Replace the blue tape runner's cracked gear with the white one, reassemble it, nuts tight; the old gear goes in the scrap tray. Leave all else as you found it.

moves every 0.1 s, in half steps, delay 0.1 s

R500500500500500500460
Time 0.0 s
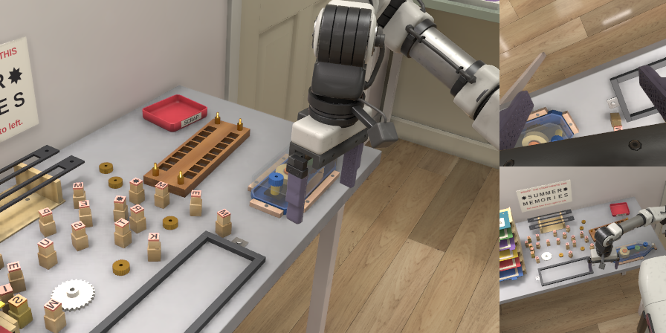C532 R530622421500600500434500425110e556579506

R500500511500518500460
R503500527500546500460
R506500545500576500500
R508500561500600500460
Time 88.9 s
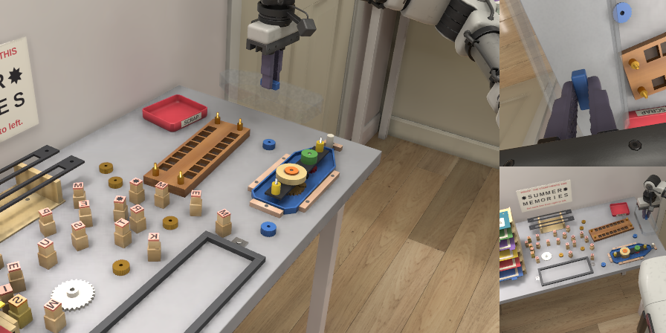C532 R514634530500600500448500414013e603592532

R499554502
R501544498
R501524498
R500510500
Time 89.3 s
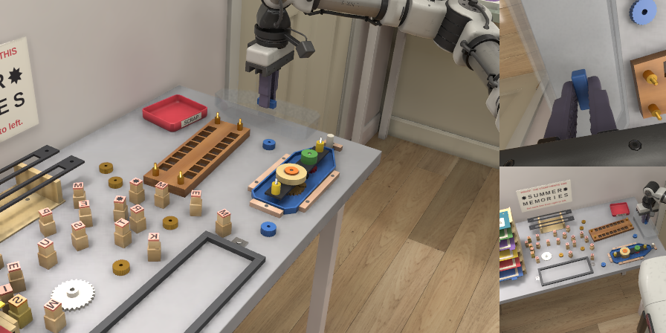C532 R514643530500600500449500414013e604597533

hold
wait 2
R500500500
R500504500
R500508500
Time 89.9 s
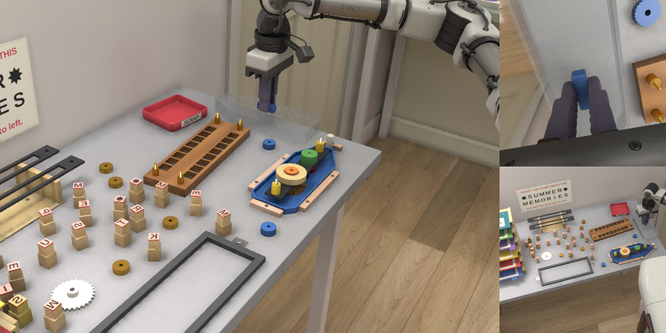C532 R514644530500600500449500414013e604597533

R500508500
R500506500
R500500500
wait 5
R500500500500500500511
hold
hold
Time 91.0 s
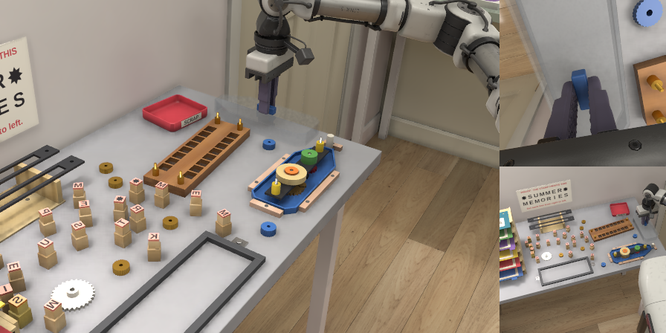C532 R514644530500600500449500414013e604597533

hold
hold
hold
R501484498
R501468496500504500503
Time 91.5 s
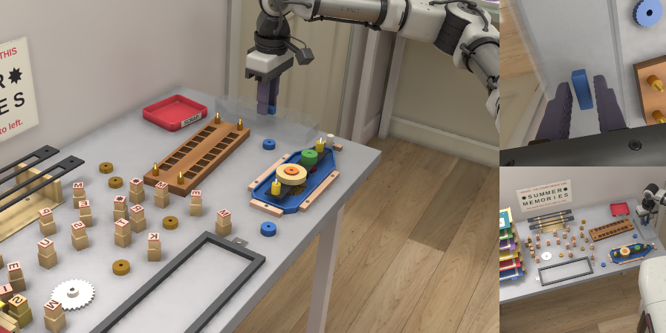C532 R514644530500600500449500414024e604597533

R513456484500528500500
R526458465500558500500
R544468442500586500500
R558480424500602500500
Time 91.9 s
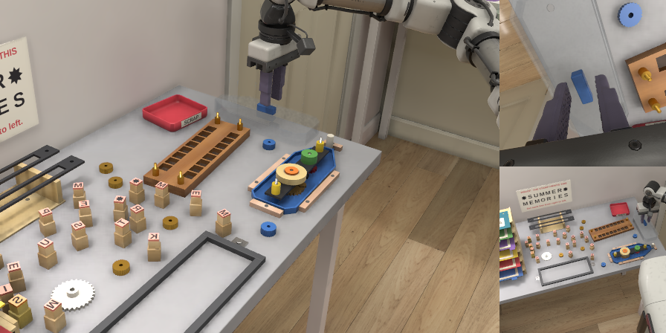C532 R517636525500600500428500431027e608591533

R566492414498610499500
R566498412498612499500
R564506413498610499500
R559514420498604499500
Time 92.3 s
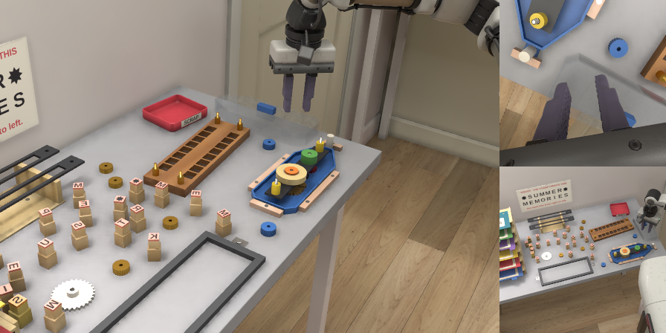C532 R532635506500600501400500509027e619583531

R544522442497582501500
R526524465497556501500
R512518485498528499500
hold
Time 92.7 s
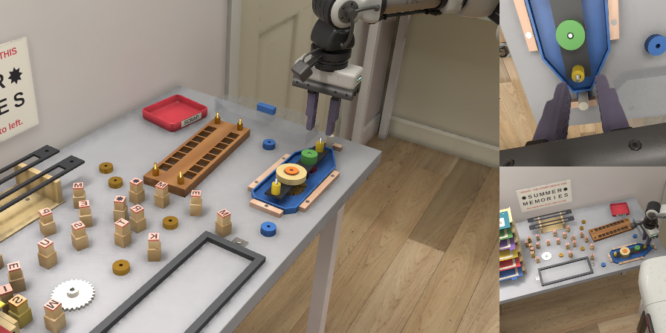C532 R538638497499600500413500549027e623580529

hold
R500500500500500500500
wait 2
R498516499
R498532499
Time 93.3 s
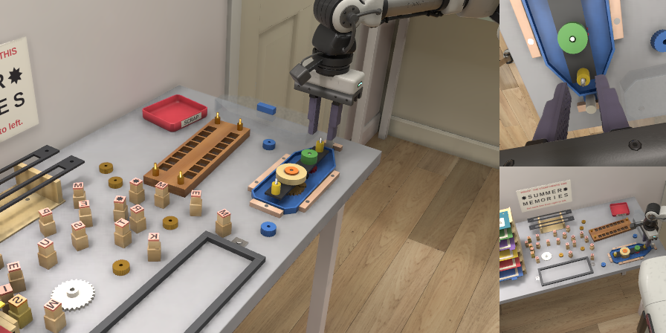C532 R539640497500600500414500551027e623580529

R498536499
R500526500
R500514500
hold
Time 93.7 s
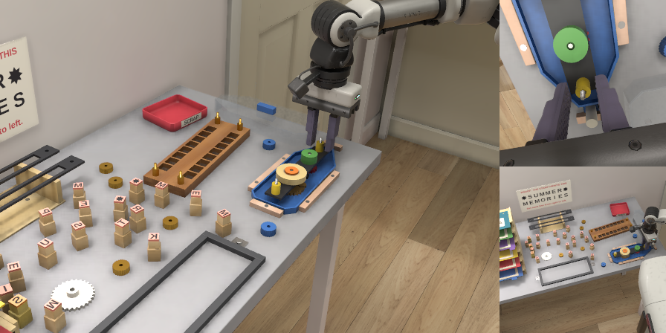C532 R538645497500600500414500551027e623582530

hold
R500498500500500500483
hold
R500500500
hold
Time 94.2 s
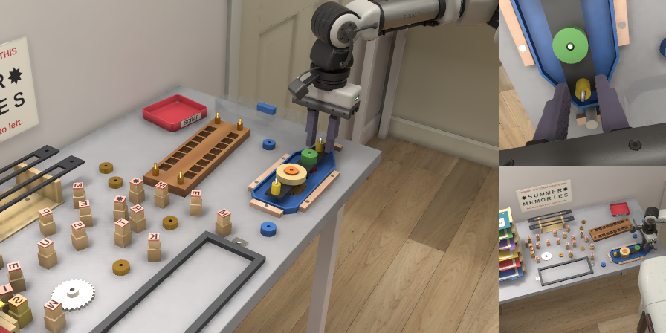C532 R538645497500600500414500551027e623582530

hold
R500500500500500500495
hold
R500500500500500500495
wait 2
R500486500
R500472500
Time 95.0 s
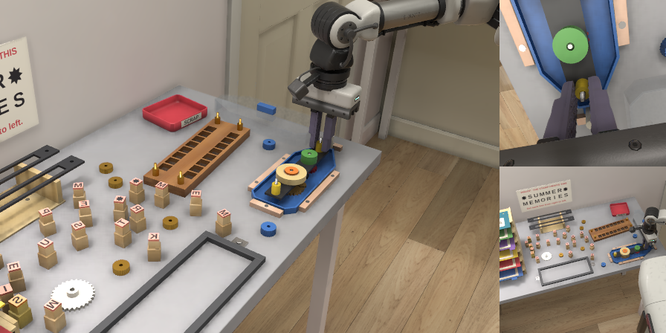C532 R538645497500600500414500551014e623582530

R500456500
R498450499
R482452502e483494500
R463462503e458512507
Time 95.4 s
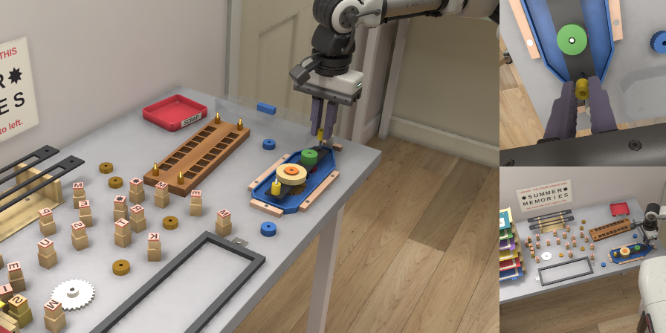C532 R537635497500600500414500551014e622579529

R431476506e431512507
R411488508
R400506508
R407522507
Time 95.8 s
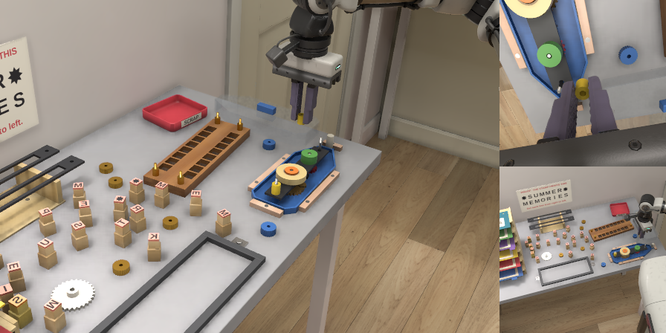C532 R524632498501600500414501551014e606580529

R429544505
R455560504
R480564503
R493556502
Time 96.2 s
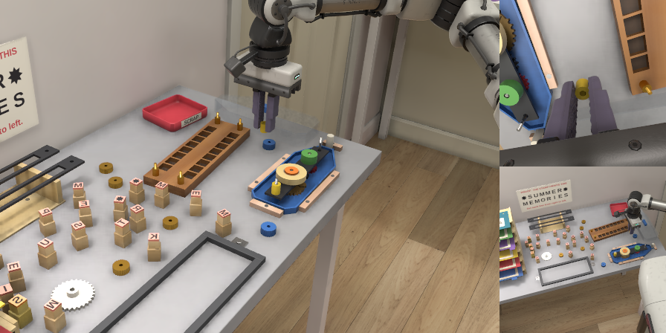C532 R510643499500600500414500551014e596585529

R500544500
R500532500
R502518501
hold
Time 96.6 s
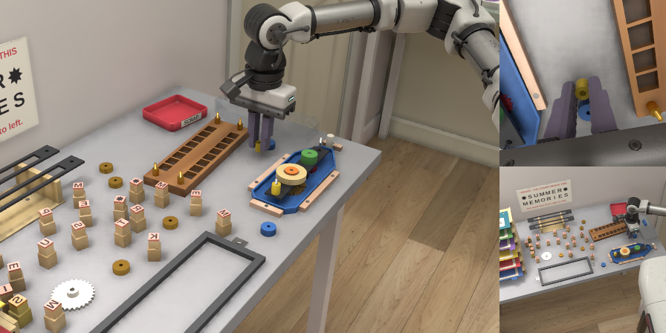C532 R510650499500600500414500551014e596589530

hold
hold
R500502500
R500504500
R500508500
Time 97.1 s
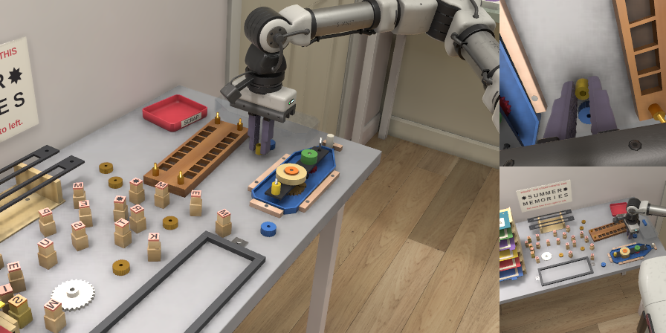C532 R511650499500600500414500551014e596589530

R500508500
R500508500
R500500500
hold
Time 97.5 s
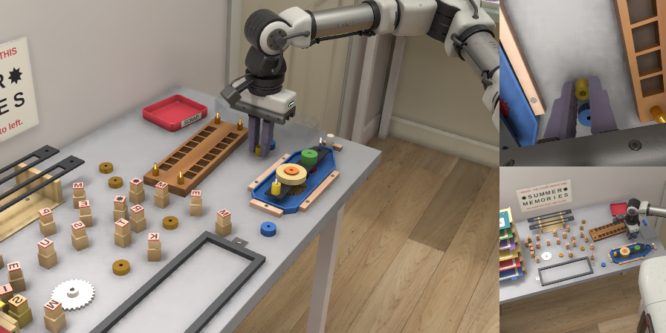C532 R511651499500600500414500551014e596589530

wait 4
R500500500500500500511
hold
hold
hold
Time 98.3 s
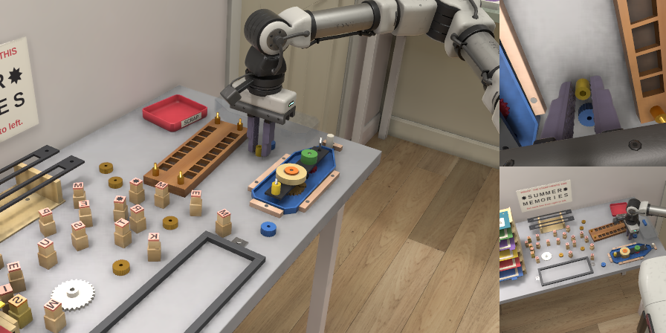C532 R511651499500600500414500551025e596589530

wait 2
R498488499
R498474499
R500458500
R503450497500498500517
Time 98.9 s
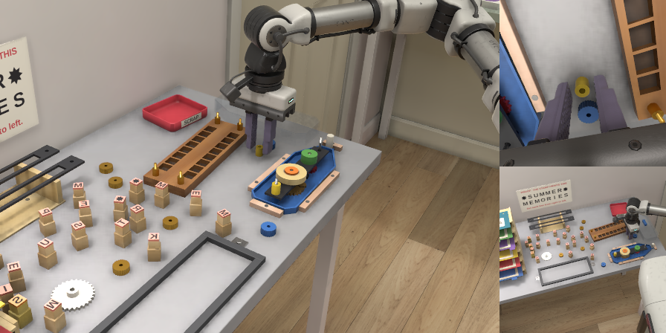C532 R510648499500600500414500551025e596587530

R514446492
R527448485
R554460472
R576476459
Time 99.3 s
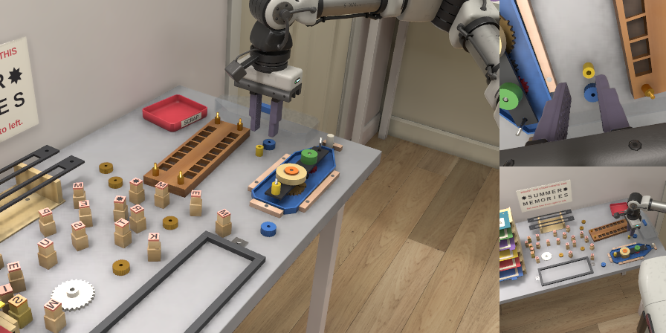C532 R516636496500600500413500550042e600582529

R585496453
R579512458
R557522470
R533524483
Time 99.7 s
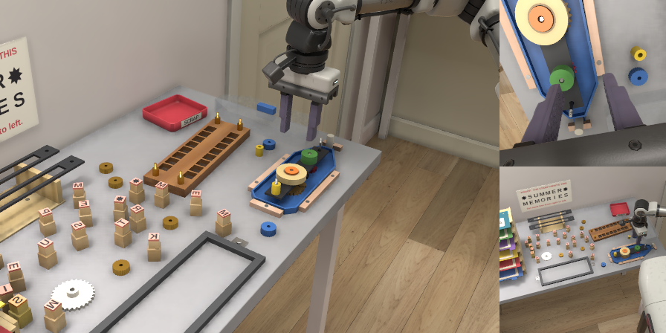C532 R531637488500600501413499550042e612581530

R511518494
hold
R500502500
hold
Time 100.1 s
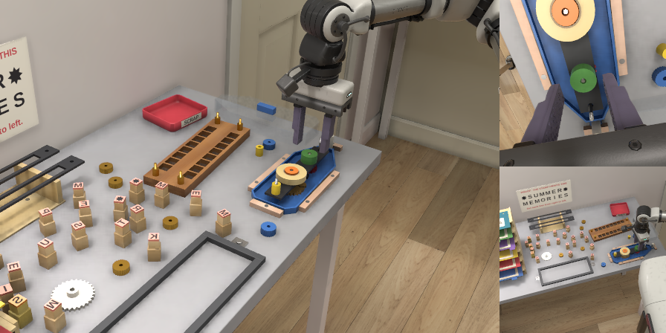C532 R533640487500600500413500550042e613582530

R500502500
R500516500
R499530502
R500532500
R500524500
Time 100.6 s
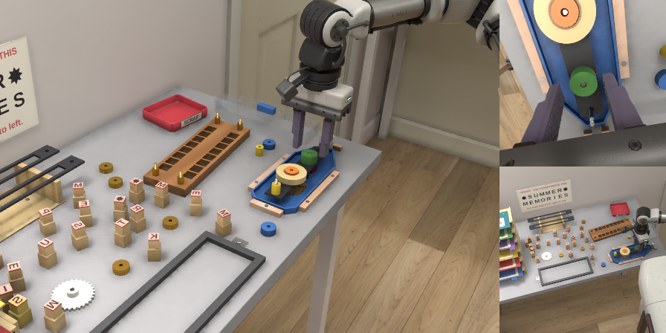C532 R533643487500600500413500550042e612584531

R498512499
hold
hold
R500500500500502500482
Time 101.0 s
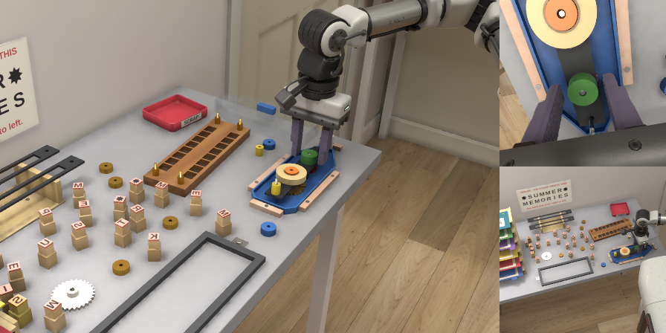C532 R533646487500600500413500550042e612584531

hold
hold
hold
hold
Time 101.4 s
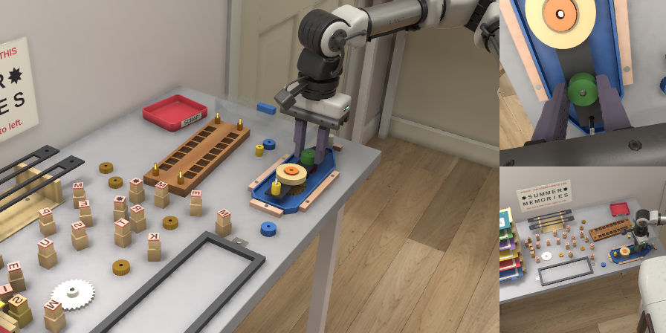C532 R533646487500600500414500551028e612584531

hold
R500500500500500500493
R500500500500500500504
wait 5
R500486500
R500472500
R500458500
R497450501
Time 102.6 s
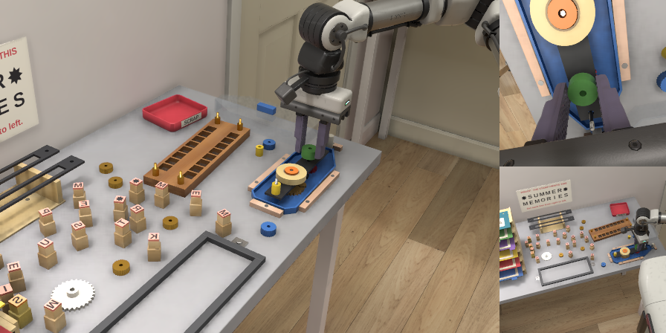C532 R533641487500600500414500551028e612582530

R485452501
R463460501
R434474504
R411488508
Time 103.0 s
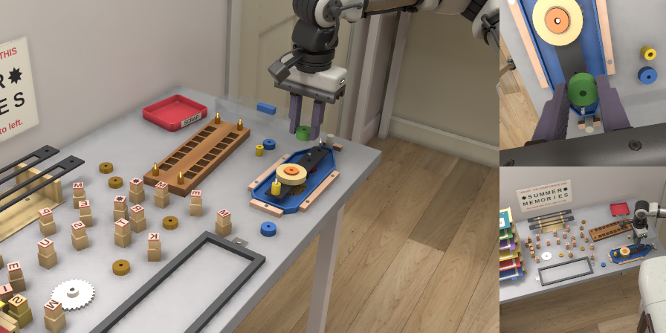C532 R526633488500600500414500551028e606578529

R402506509
R407522507
R429544505
R455560504
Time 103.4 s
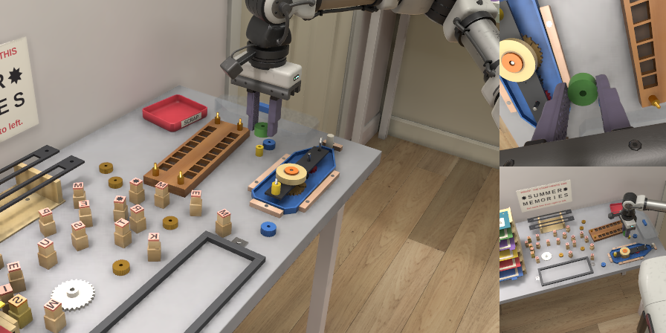C532 R507638489501600500414501551028e590581526

R480564503
R495556502
R500544500
R500532500
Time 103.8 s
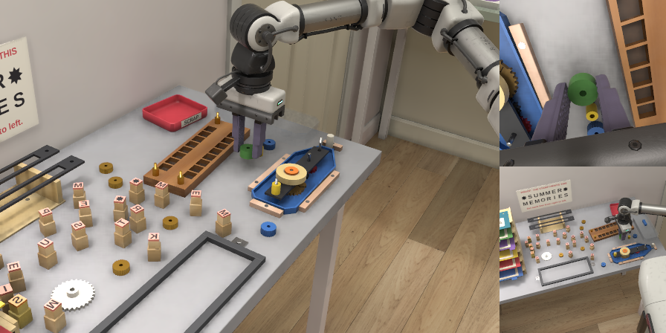C532 R505648490500600500414500551028e587586527

R500518500
hold
hold
hold
R500502500
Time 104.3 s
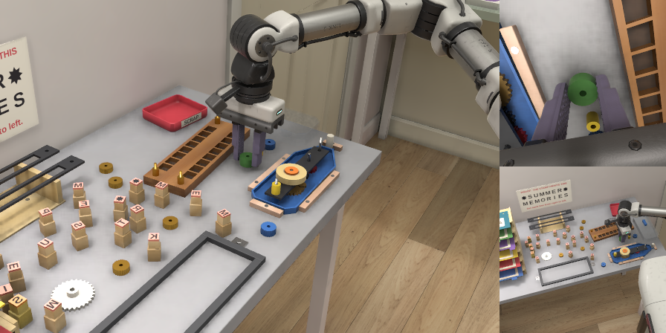C532 R505650490500600500414500551028e587587528

R500504500
R500506500
R500506500
R500506500
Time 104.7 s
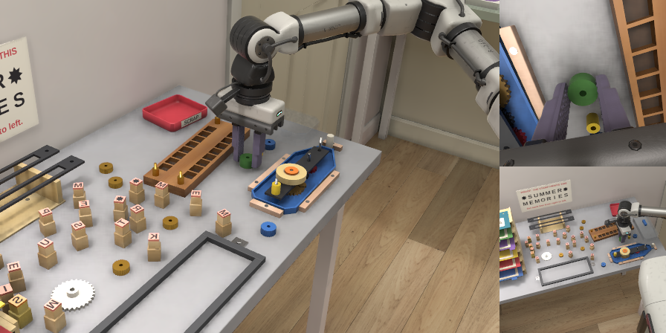C532 R505651490500600500414500551028e587588528

R500508500
R500500500
hold
hold
hold
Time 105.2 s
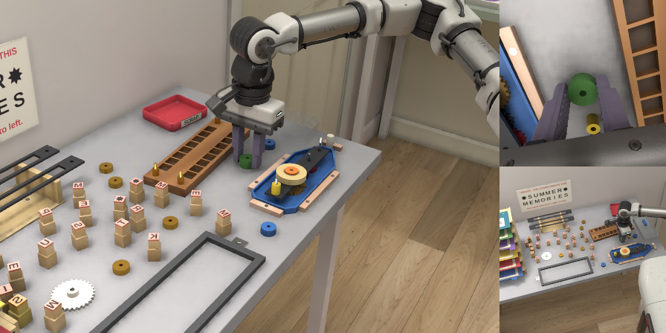C532 R505651490500600500414500551028e587588528

hold
hold
R500500500500500500511
hold
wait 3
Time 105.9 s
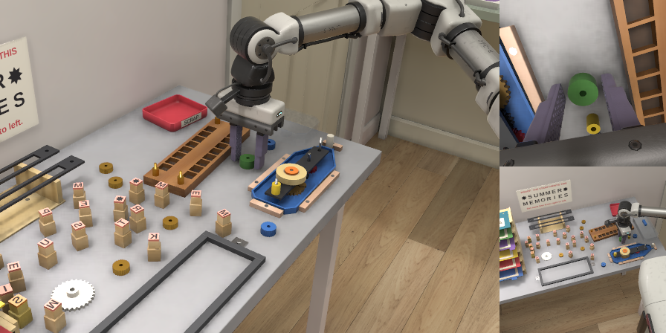C532 R505651490500600500414500551039e587588528

hold
R500488500
R500472500
R500456500
R503448499500500500496
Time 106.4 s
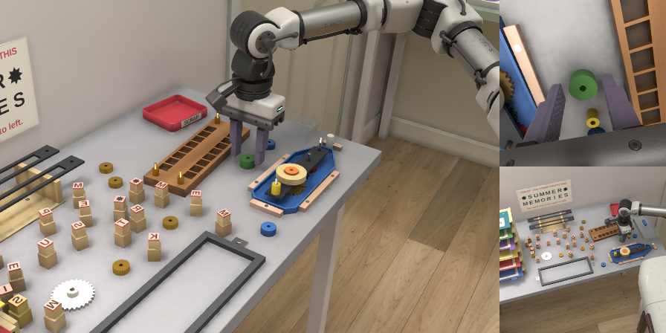C532 R505646490500600500414500551039e587585527

R511444489
R523446479
R545458457
R564476441
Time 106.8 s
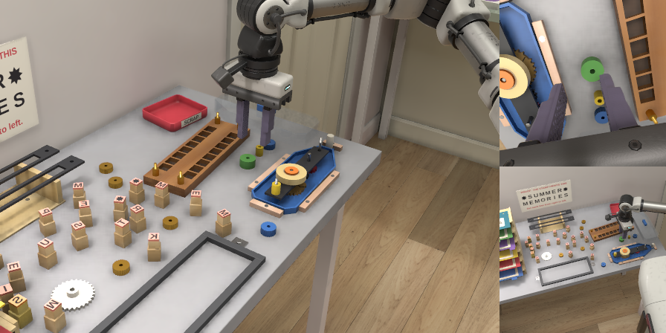C532 R510636485500600500414500551035e591580526

R571496433e528506511
R567512438e518530515
R547522456e508532514
R526524476e504514506
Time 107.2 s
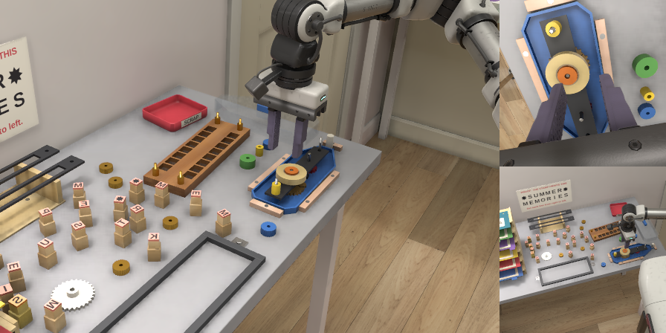C532 R523637473500600500414499551035e595582528

R510516491e501506503
R503508497
hold
hold
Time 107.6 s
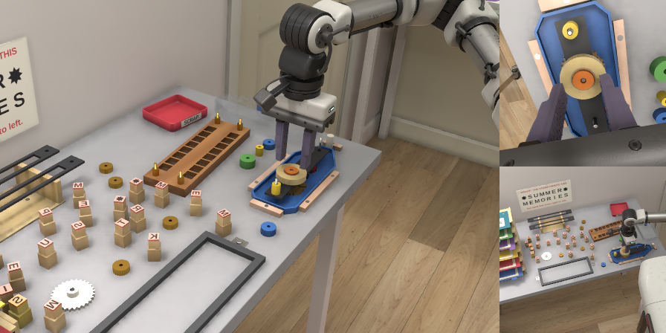C532 R524639472500600500414500551035e595583529

R500514500
R499526502
R500528500
R500520500
R500510500
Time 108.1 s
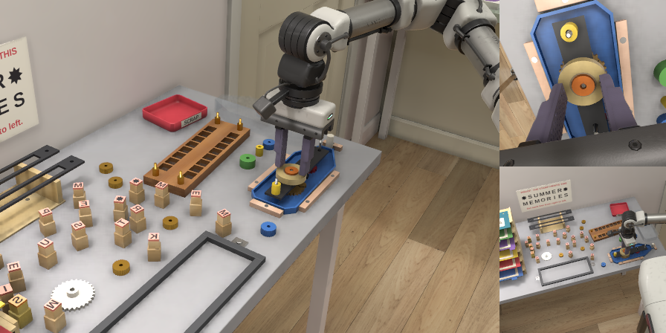C532 R524643472500600500414500550035e594585529

hold
hold
R500504500500500500483
hold
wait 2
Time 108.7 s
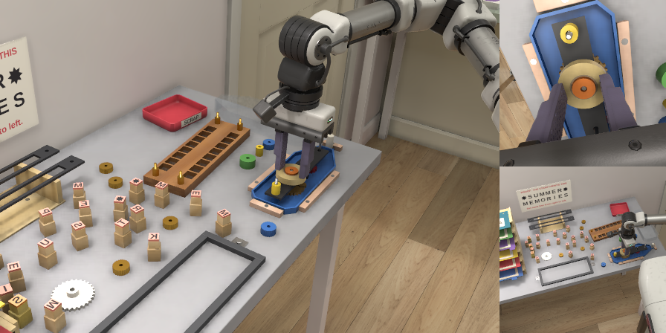C532 R524644472500600500414500550023e594585529

R500504500
hold
R500504500500500500495
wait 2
R500490500
R500474500
R500454500
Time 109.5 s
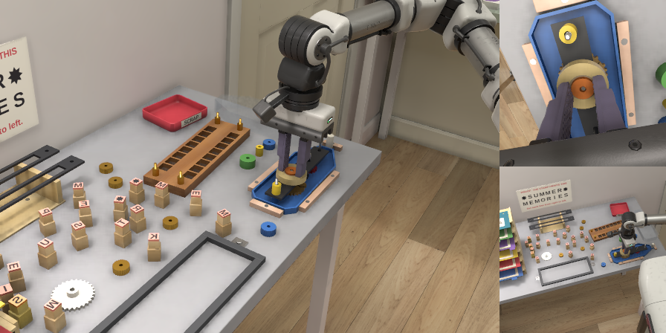C532 R524643472500600500414500550022e595584529

R498446499
R482450497
R460460493
R429476490
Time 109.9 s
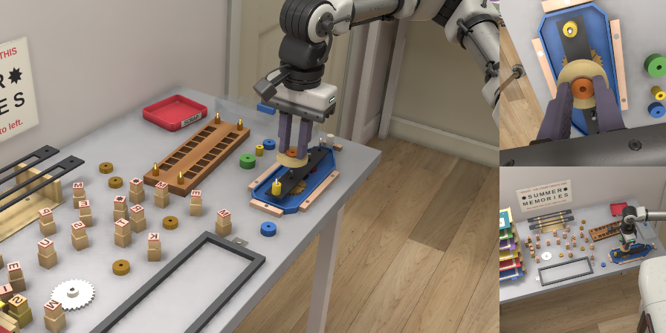C532 R520632472500600500414500551022e592580527

R406488487
R396506485
R401522485
R425544488
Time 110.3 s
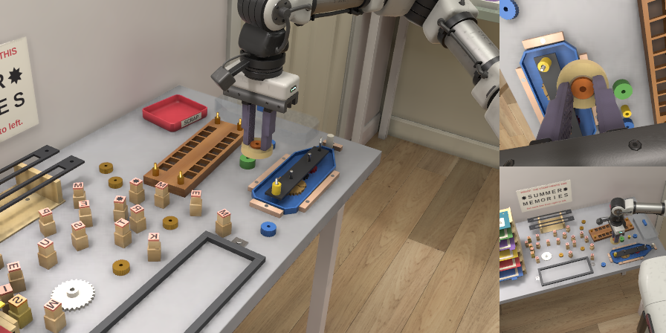C532 R501632469501600500414501551022e575580520

R451558494
R477562498
R492556499499500502500
R500544500
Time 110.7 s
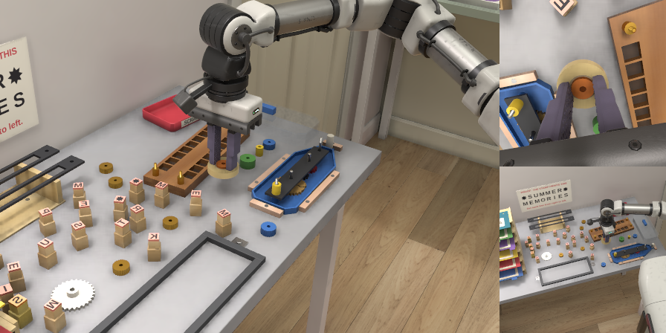C532 R494644468500600500414500550022e569586519

R502532501
R499516502
R500506500
hold
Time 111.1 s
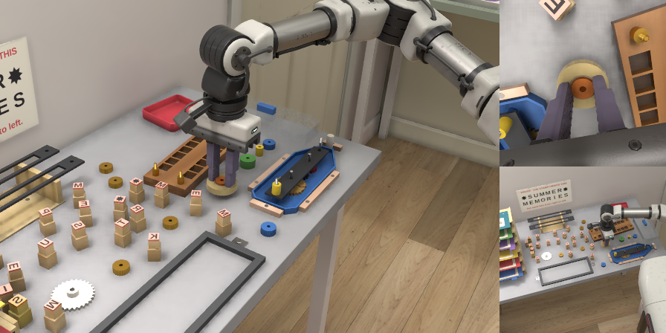C532 R494648468500600500414500551022e569588520

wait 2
R500504500
R500508500
R500508500
R500508500
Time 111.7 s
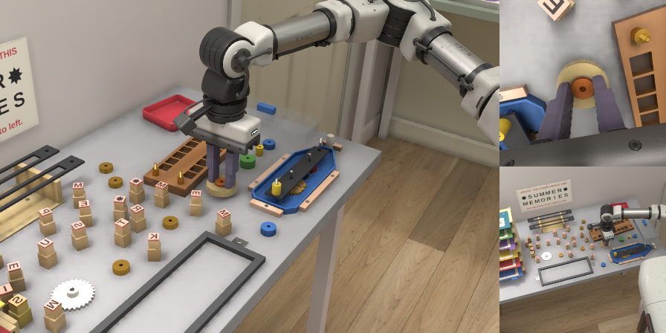C532 R494649468500600500414500551022e569588520

R500508500
R500500500
hold
hold
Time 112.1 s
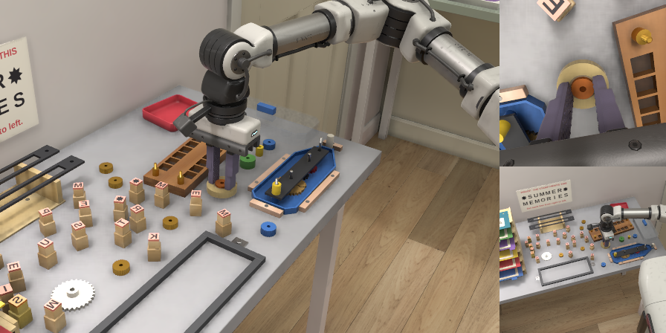C532 R494649468500600500414500550022e569588520

hold
hold
hold
R500500500500500500511
R500498500
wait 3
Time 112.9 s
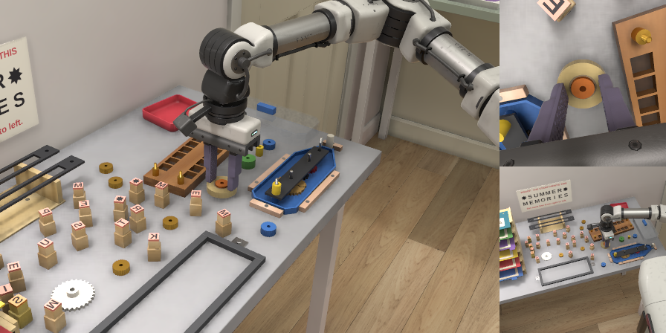C532 R494649468500600500414500551033e569588520

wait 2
R500492500
R500482500
R500468500
R502460501500500500493
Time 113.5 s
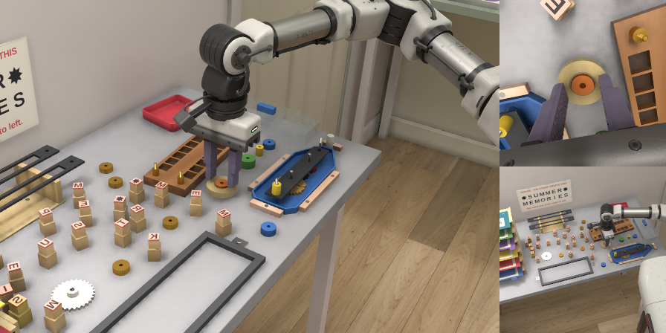C532 R494644468500600500414500550033e569587519

R512450496
R527448491
R554458482
R577474474
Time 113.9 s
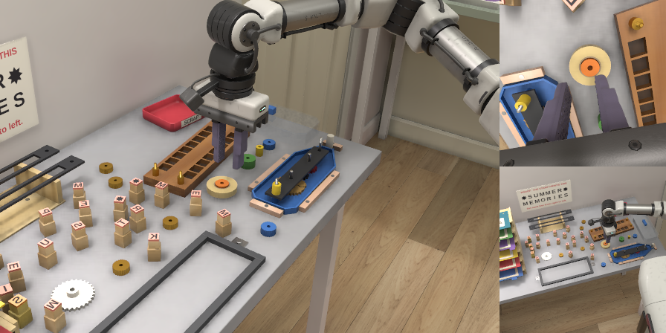C532 R500636466499600500414500550026e573581520

R588496472
R583510474
R558522482
R531524491
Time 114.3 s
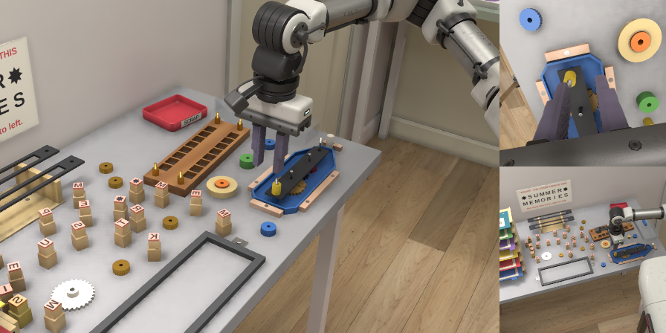C532 R516637461499600500414499550026e582580523

R510516495
hold
hold
hold
R500518500
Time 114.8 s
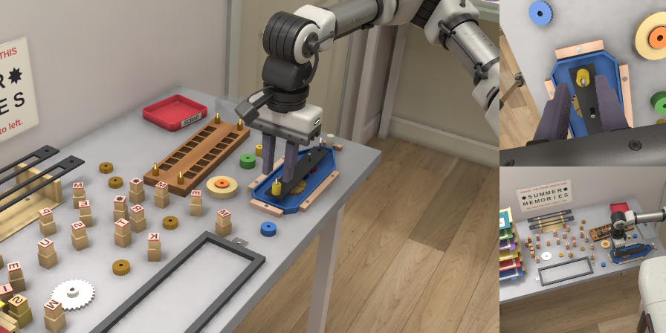C532 R517639461500600500414500551026e582580524

R500534500
R500536500
R500526500
R500514500
